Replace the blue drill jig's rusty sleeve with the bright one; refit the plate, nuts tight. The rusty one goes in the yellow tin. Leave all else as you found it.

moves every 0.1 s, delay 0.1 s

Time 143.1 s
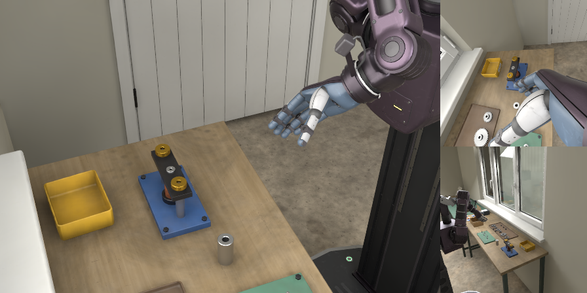C541 R528650434438558447467542585081t513490603i518589604m503590605r489590602l476588586e558585493

hold
R500499500
R500495500e500495500
R500489500e500489500
R501484500e500484499
R501480500e500480500
R501477500e500478501
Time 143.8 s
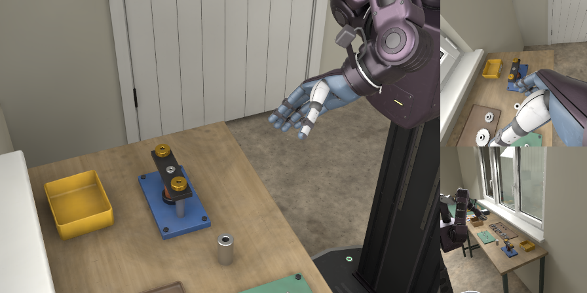C541 R528646434438558447467542585081t513490603i518589604m503590605r489590602l476588586e558581493

R500474500e500477502
R500475500e500478501
R500477500e500478500
R501479500e500479500
R501479499e500480500
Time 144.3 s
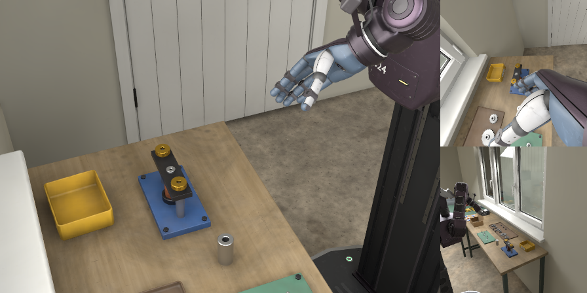C541 R528632434438558447467542585081t513490603i518589604m503590605r489590602l476588586e558567494

R500479499e500480500
R500481500e500480499
R500480500e500479500
R501480500e500479500
R501479500e500479500
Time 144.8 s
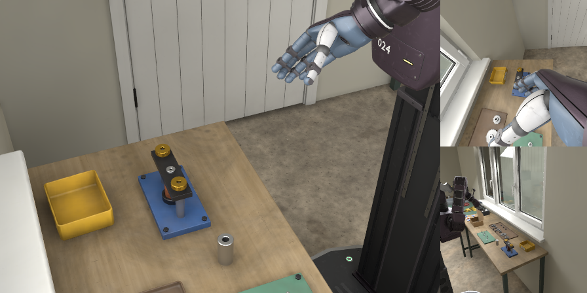C541 R528621434438558447467542585081t513490603i518589604m503590605r489590602l476588586e558556494

R500479500e500479500
R500479500e500479500
R500479500e500479500
R501479500e500479500
R501480500e500479499
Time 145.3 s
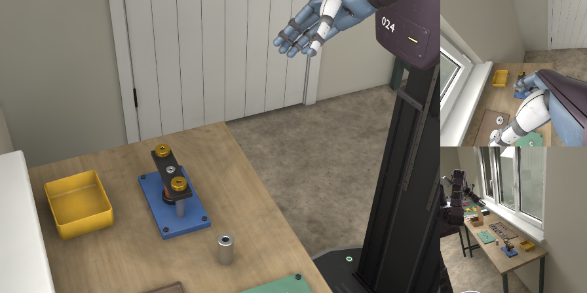C541 R528610434438558447467542585081t513490603i518589604m503590605r489590602l476588586e558544494

R501478500e500479500
R500479500e500479500
R500479500e500479500
R500480500e500479499
R501481499e500480498
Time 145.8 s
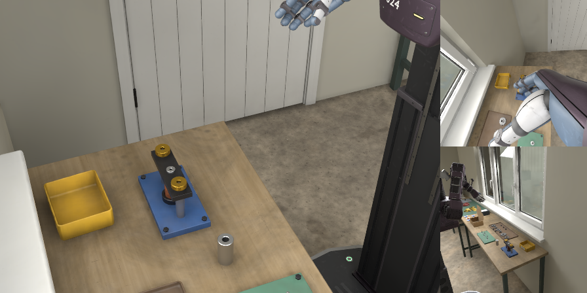C541 R528599434438558447467542585081t513490603i518589604m503590605r489590602l476588586e558535494

R501485499e500480497
R501490500e500486498
R500495500e500493499
R500498500
hold
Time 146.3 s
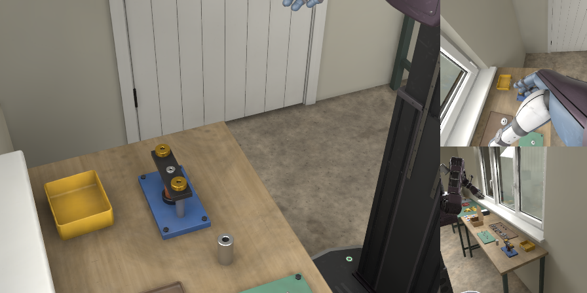C541 R528593434438558447467542585081t513490603i518589604m503590605r489590602l476588586e558527493

hold
hold
B501501502
B508503514
B518507532
B527511548
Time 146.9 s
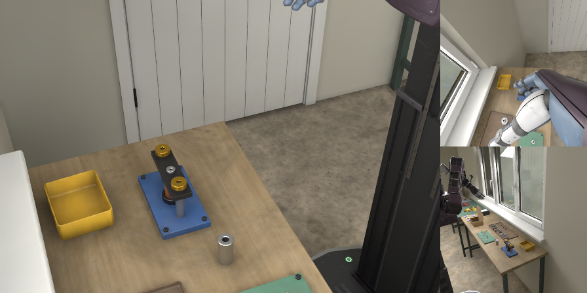C541 R530592431440558445464542584081t513490603i518589604m503590605r489590602l476588586e557527488

B531514555
B531513554
B524510543
B514506526
hold
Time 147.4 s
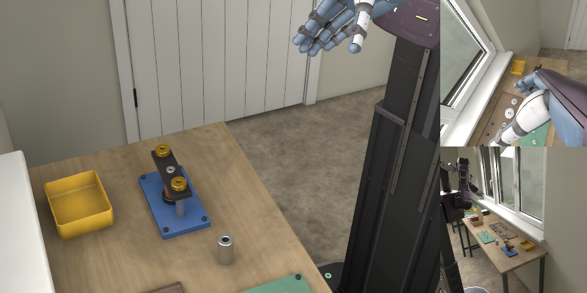C541 R533593403450559437451541577081t513490603i518589604m503590605r489590602l476588586e553527469

hold
hold
hold
hold
hold
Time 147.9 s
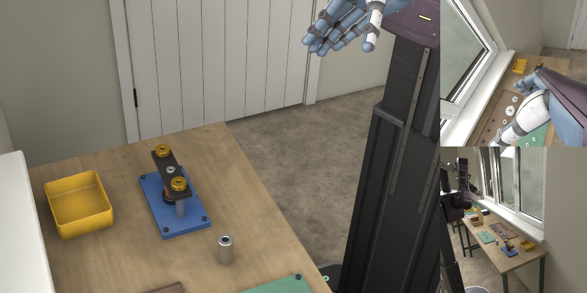C541 R536592404451558435450542576081t513490603i518589604m503590605r489590602l476588586e553527467

hold
hold
hold
hold
hold
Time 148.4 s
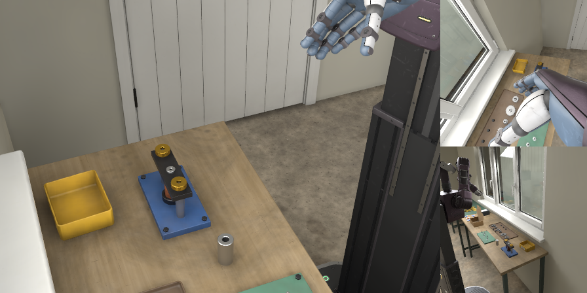C541 R536593403451558435450542576081t513490603i518589604m503590605r489590602l476588586e552527467

Rr500499500
Ri501500500r500485501l500495502
Ri502500500m501500500r501459492l503472506
Rm502500500r502448467l506450491
Rr502464457l505453467
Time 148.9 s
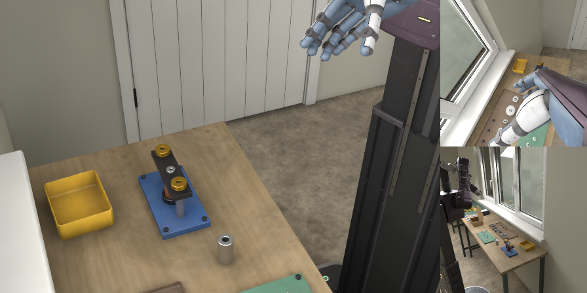C541 R535593403451558435450542576081t513490603i519589604m504590605r490559599l478569591e552527467

Rr501486465l501475462
Rl501495476
Rr500500494l501502491
Rl500501497
R501502500499500498500l500501498
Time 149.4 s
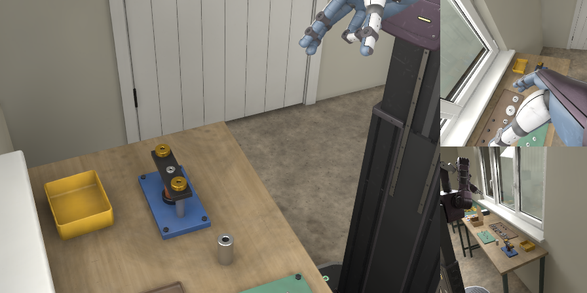C541 R535593403451558435450542576081t513489603i520589604m505590605r491534556l482533552e552527467

R503507499498501493500
R505514498496502486500l501500499
R508521497494504478500
R512527497491506469500
R517529496489510461500
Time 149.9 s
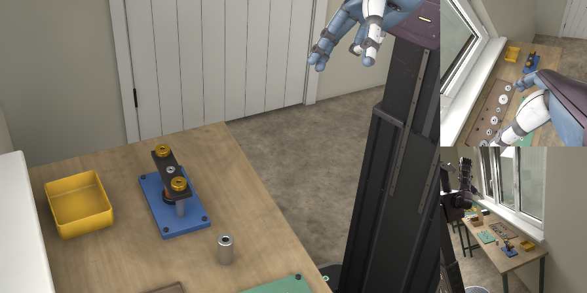C541 R539600402463564433466558574081t513489603i520589604m505590605r491534556l482533550e541529467

R521528495488515455500
R524523493488521449500
R523516491488527444500
R516508488490534439500
R503501485492541436500
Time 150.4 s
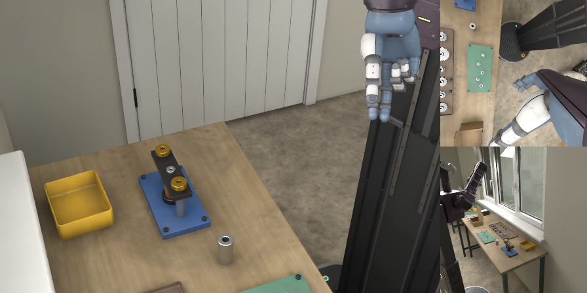C541 R551612398496566425552565555081t513489603i520589604m505590605r491534556l482533550e509544471

R485497483496548435500
R464499485500553435500
R443509490503557436500
R423524499506561437500
R409541514509563441500
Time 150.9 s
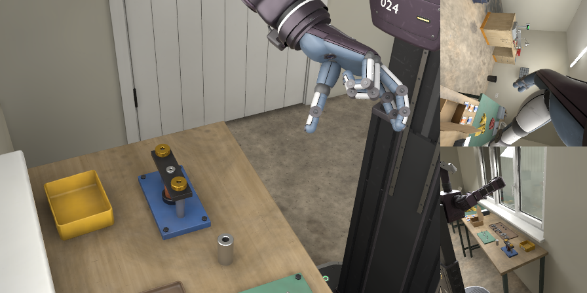C541 R533614391499565424589465469081t513489603i520589604m505590605r491534556l482533550e482577490

R404559533512564446500
R407574554515565451500e496553563
R418582574517563458500
R434583590518560466500
R449579602519557472500
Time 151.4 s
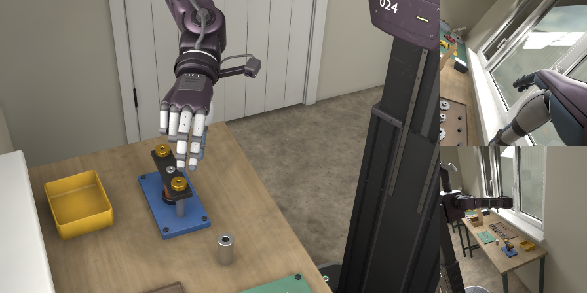C541 R485650418492587451465451420081t513489603i520589604m505590605r491534556l482533550e480603522

R466569607519552478500
R480556604519546483500
R491542595518539488500
R499530582517532492500
R502519564514524494500
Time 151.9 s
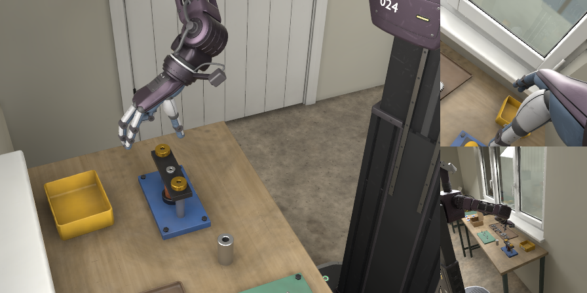C541 R472680471497599487405493471081t513489603i520589604m505590605r491534556l482533550e489606544

R503511545510516496500
R503505525506509498500
R502502509
hold
hold
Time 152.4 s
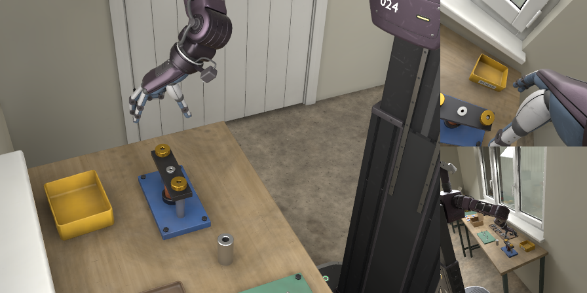C541 R473685489500600499400500491081t513489603i520589604m505590605r491534556l482533550e491605549

hold
R501500499
R501501499500502501500t500506501i500492501m500493500
R501506499501508501500t500512501i500485501m500488500
R501512499501514500500t500514501i500487501m500488500
R501515498500517500500t500512500i500489500m500488500
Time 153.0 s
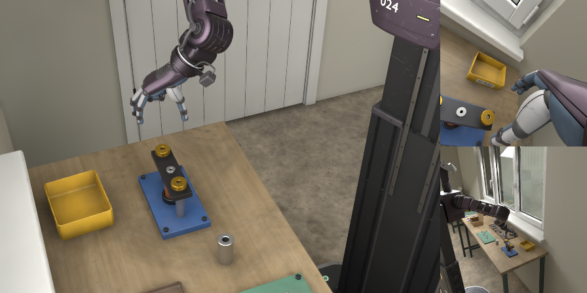C541 R473687489500600500400500501064t513500605i520576606m505579605r491534556l482533550e490608545

R501515498500518500500t500506500i500496500m500490500
R501515498500518499500t500506500i500497500m500495500e488502474
R501517499500521499500t500503500i500500499m500500499e482493460
R499524500501530501500t501517499i500493500m500494499r500500498l500500499e480493447
R499531500501536501500t500501500i500499500m500499500r500500499l500499500e487506447
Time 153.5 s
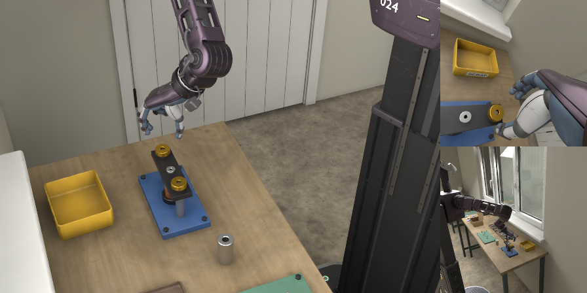C541 R473698489500600500408501540045t513512605i520569605m505570605r492534555l482533550e483609527

R499528499501529501500t501518497i500490499m500490499r500500499l500500499e496514464
R501520500500517500500t499494500i500501500m500501501r500500501l500500501e501515482
R502510501e501507493
R502502500500501500500e500502498
hold
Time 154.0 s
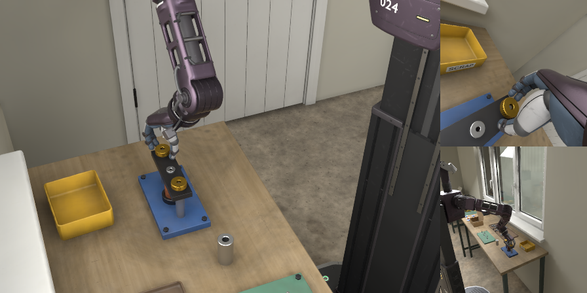C541 R472707489500600500424500565043t512512604i520568605m505568606r492534555l482533551e482614517

Rl500500499
hold
R501500500
hold
R502499500
hold
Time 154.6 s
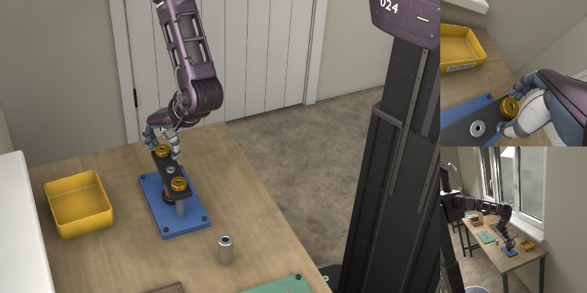C541 R473706488500600500424500565045t512510604i520568605m505568606r492534556l482533550e482614517

hold
Rt500502500i500499500m500498500
Rt500512500i500488500m500488500
Rm500487500
Rt500511500i500487500m500488500
Rt501500499i500498499m500498498
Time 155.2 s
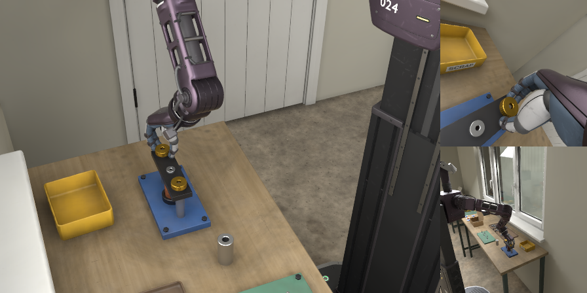C541 R472706489500600500424499565025t512521605i520559606m505559607r492534556l482533550e482614517

Rt501508498i499495498m500495497r500500498l501500499
Rt502518494i498491497m500491496l501500498
Rt502523492i498487496m499488495r500500497
Rl501500498
R502499499500486500500t503522492i499484496m499485495r500500498l501500498
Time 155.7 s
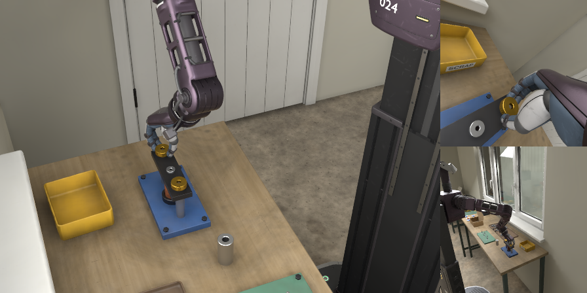C541 R472707489500600500424499565022t512524603i520559605m504558605r492534553l483533548e482614517

R502499499500463500500r500500498e503497523
R502499498500448499500r500500498l500500498e509499543
R502499498499443500500m501487495r500500498l500500498e515500553
R502499498499441500500e516495549
R502499497500441501500i497485495r500500498l500501498
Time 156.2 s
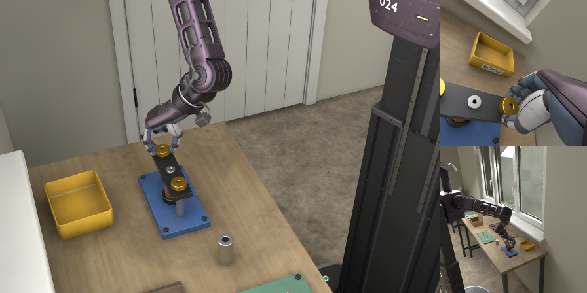C541 R472707489500600500401500485022t511523604i521558606m505557605r492533550l482533545e486613536

R502499496500441501500
R503499496499441500500
R503498496499442500500t506525491i498487496r500501499l500501499
R503498497500442500500
R504499498501441499500
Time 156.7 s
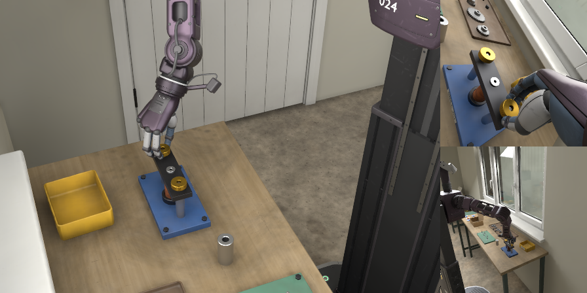C541 R472706489499600499463499407022t510521604i519556605m505556605r492534548l482535543e490608547

R504499498501441499500i499489497m500490496r500501499
R504499498500441500500
R504499498499442500500
R504499498500442499500
R504499499501442499500
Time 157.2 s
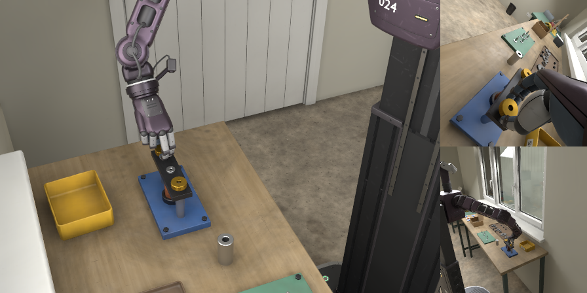C541 R472706489499600499554500416022t512521604i519556605m505555605r492535547l482535543e489614542

R504499499501442500500e487509457
R504499499500442500500e488505455
R504499499500442500500e491502458
R504499500501441500500e491496457
R503499500501441500500e492491460
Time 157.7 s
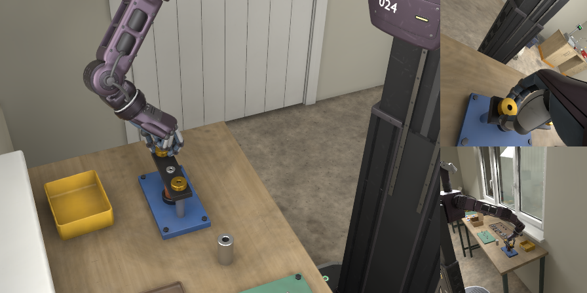C541 R472706488500600499599500515022t515520604i520556605m506554605r492535547l482535543e483618517

R503499500501442500500e494488465
R502499500501443500500t500527490i499488496m499492497r499501500
R502499501501442500500
R502499500501441500500t498526491i498486496
R501499500501441500500e498487490
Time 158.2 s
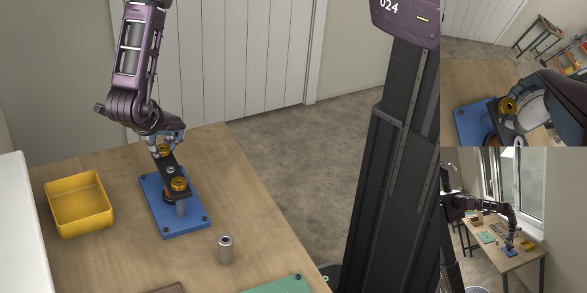C541 R473706488500600500546500589022t515522604i520557605m505555605r491536547l482535543e481613506

R501499500500442500500
R502499500500442500500
R502499499500442500500
R501499499500443500500t500523491i499485495m500489496e498495515
R502500499500443500500e500503531
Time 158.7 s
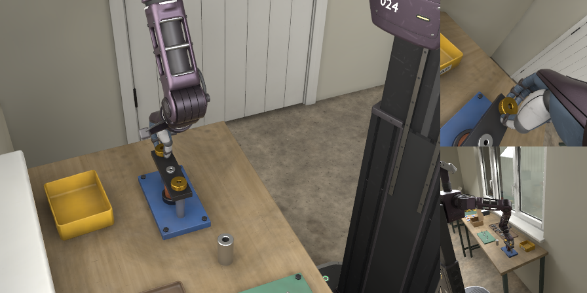C541 R472706489500600501445500584022t513523604i519558606m504557606r491536547l482535543e480607503

R502500499499443500500e504509546
R502499498499458500500e505506542
R502499498500480501500
hold
hold
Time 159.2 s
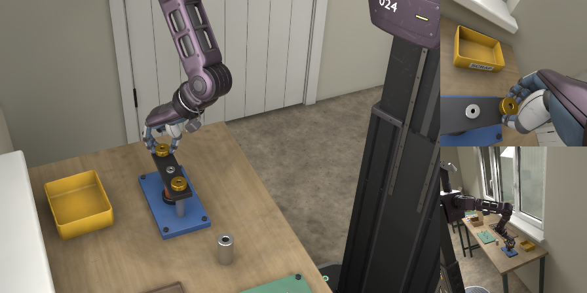C541 R472706489499600501404499528021t510524604i521558605m504557606r491536547l482535543e481609519

Rt504521492
R502499498499502499500t502510497i499493498m501494498
R502499498499503499500t501500500i500501500m500499500e501501506
R501499498500507500500t500497500i500502500m500502500
R501499499500513500500t501496500i500504500m499503500
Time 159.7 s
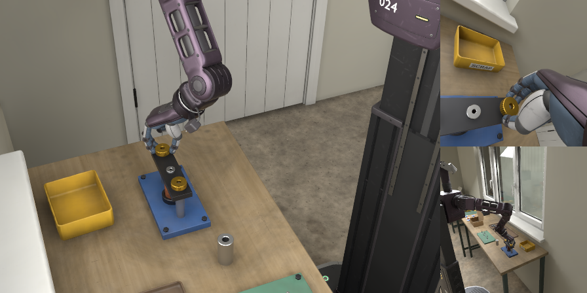C541 R473706488500600501405500533025t509522604i521560606m504560606r491536547l482535543e481610520

R501500499500530500500t502492500i499507500m500506499r500500501l500500501
R501501500500547500500t502493501i499505500m501505499r501497503l500499502
R501500500500556500500i499501500m501503499r500498505l500498505e498502473
R501500500500557500500t501498501m501500500r500499503e497495469
R500499499500556500500r500500502e498494474
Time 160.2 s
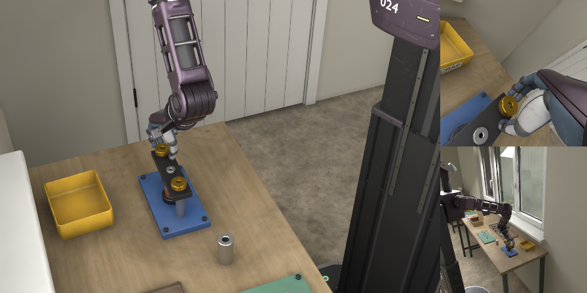C541 R473706488500600500458500591039t512514605i520565606m505566605r492534552l482533547e481612509

R500499500501556500500t501500500r500500502e500499484
R501499500500556500500m500499500l501500501
R502499500500556499500r500500502l501500501e501504498
R501499501500556499500r500500502l501500501
R501499499500556500500l500500501
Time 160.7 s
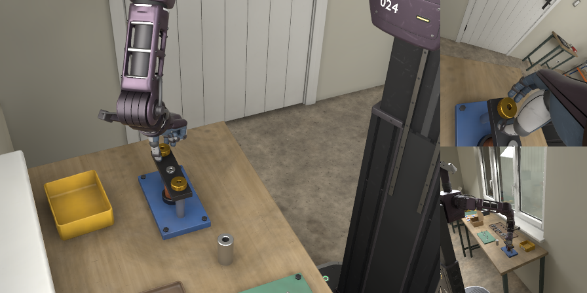C541 R472706488500600500556500583038t512514605i520565606m505565606r492534554l482533549e481613505

R502499500500556500500l500500501
R502499500500556500500r500500501l500500501
R502499500499555500500
R502500500499555500500
R501500500500555500500
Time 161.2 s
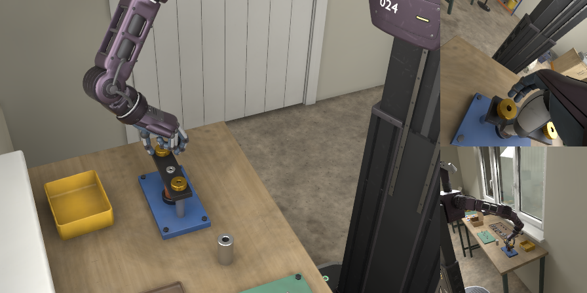C541 R473706488500600500600500495038t512514605i520565606m505565606r492534556l482533550e483616519

R501499500500556500500
R502499500499556500500
R503499500499555500500
R503499500499556500500
R502499499500556501500
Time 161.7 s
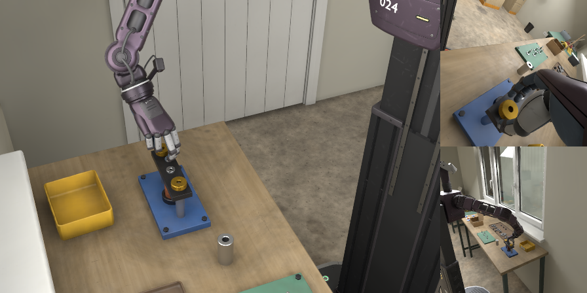C541 R472706488501600500547500412038t512514605i520565606m505565606r492534556l482533550e488612539

R502499499500556501500
R503499499499556500500
R503499499499556500500
R502498498500556500500e504501506
R502499498501555500500
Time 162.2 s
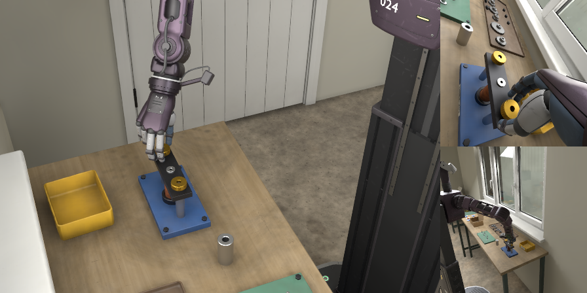C541 R472706488500600499449499414038t512514605i520565606m505565606r492534556l482533550e491609548

R502500500501556500500
R501499499500556501500
R500500499500556501500e493519477
R500500498501556501500
R501500498501553500500
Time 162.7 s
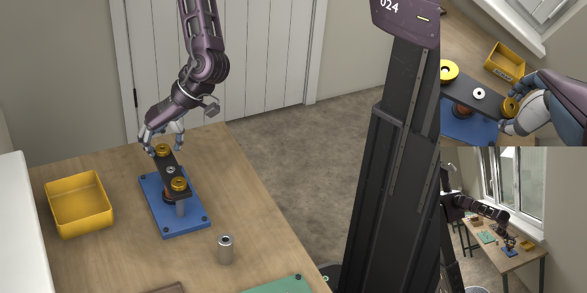C541 R473706489500600500401500490038t512514605i520565606m505565606r492534556l482533550e490616542

R502500497500543500500e490508467
R501500498500530500500e483490461
R499499498501524501500e482482460
R498498499501523501500e487485465
R499498499501521500500e492490475
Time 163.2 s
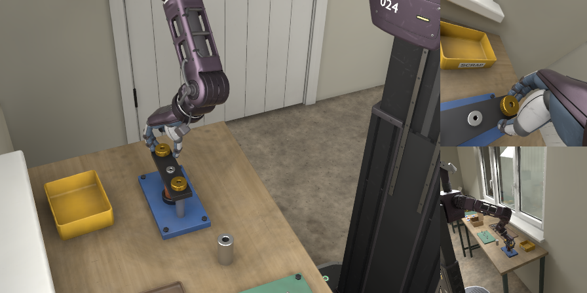C541 R473706489500600500417500556038t512514605i520565606m505565606r492534556l482533550e483615521

R500499499500512500500
hold
hold
Rt500508500i500491500m500491500
Rt500504499i500497499m500498499
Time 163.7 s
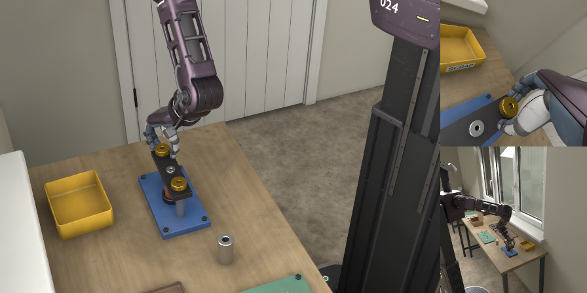C541 R473706489500600500424500565034t512516605i520562606m505562606r492534556l482533550e482614518

Rt500501500i500497500m500498500
Rt500504500m500499500
Rt500503500i500499500m501500500
Rt500504500i500500499m500500499
Rt500504500
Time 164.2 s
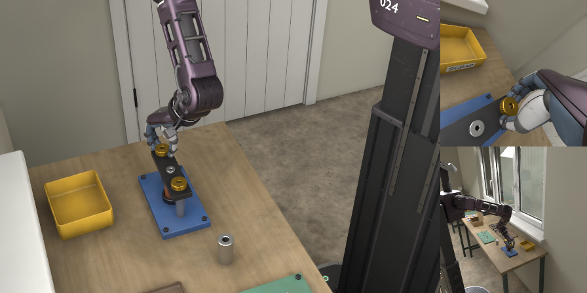C541 R473706488500600500424500565026t512523605i520562605m505561605r492534556l482533550e482614518

Rt500504500
Rt500501500
Rt501510497i499494499m500494499r500500499l500500499
Rt502520493i499489498m500489497r500500497l500500498
Rt503524490i498487497m500487496l501500498
R501499499500494500500r500500497l501501498
R501499499500473500500t503524491i498487497l501501498
R501499499500453500500m499488496r500500498l500500498e507499534
R501499499500444500500r500500498l500500498e512499547
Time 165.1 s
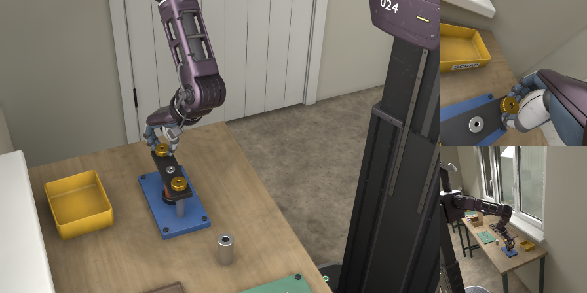C541 R473706488500600500414500551022t512525604i519560605m505559605r492534552l483533547e482614520

R501499499500442501500e515496549
R501499498499443501500r500500498l500500498
R501499497499443500500
R501499497500443500500
R501499496500442500500t505525490r500501499l500501499
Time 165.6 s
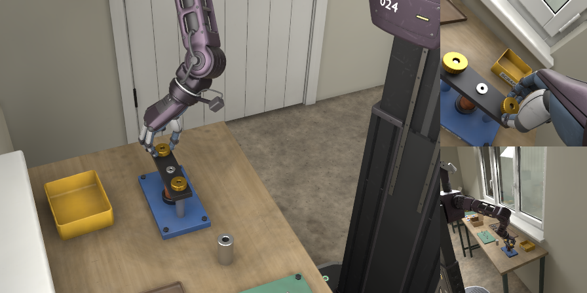C541 R473706489500600500417500444022t511524604i519559605m504559605r492533549l482533544e489609544

R501499496499442500500
R502499496499442500500
R502499496501443500500
R503499496501443499500i500490498m501491497r500501499l500501499
R503499496500443499500
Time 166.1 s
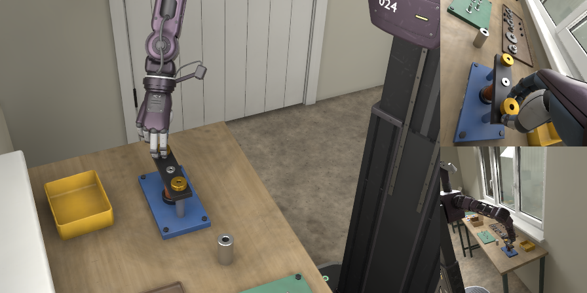C541 R472706489498600500508500400022t512523604i519558605m504558605r492534548l482534543e491612546

R504499496499443499500
R504499496500443499500
R505500496501443499500e487512456
R505500497501443499500e488509454
R505499497500443499500e491506457
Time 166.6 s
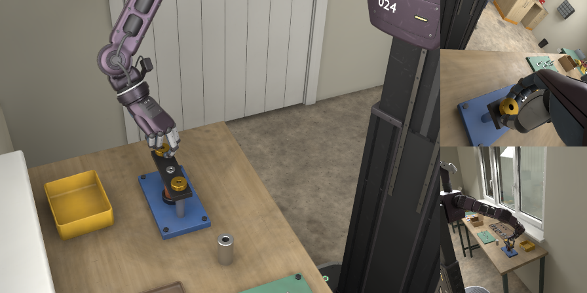C541 R472706489499600499585500448022t512523604i520558605m505557605r492535547l482535543e486617531

R505500498500442500500e491500458
R505500498501442500500e492491457
R505499499501443500500e493488462
R504499499501443500500e496490471
R504499500501443500500t502528489i498490497r499501499e497491479
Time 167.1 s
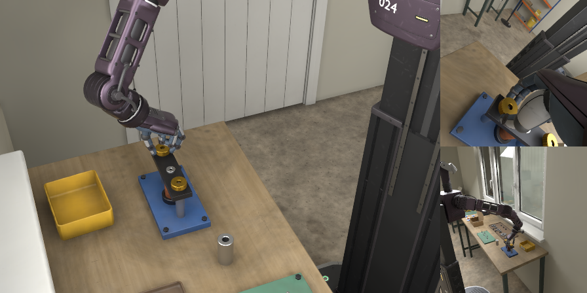C541 R472706488500600500583500556022t514522605i520558605m505557604r492535547l482535543e481614508

R504500500500442500500e497490483
R503500500500443500500e498489489
R503499500500443500500
R503499500500443500500
R502500500500443500500t500527489
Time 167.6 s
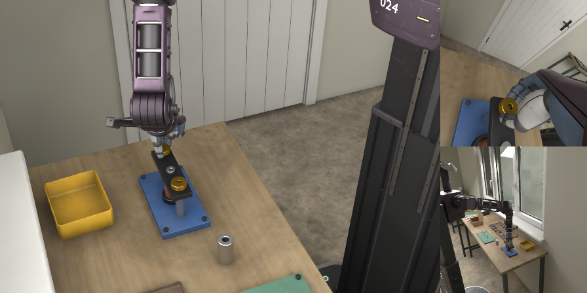C541 R472706488500600500493500600022t514523604i519559605m505557605r491536547l482535542e480609503

R502500499500443500500e498492508
R502500499500443500500e499498521
R502500499499443500500e502505537
R502499499499450500500e504505544
R502499499499470500500
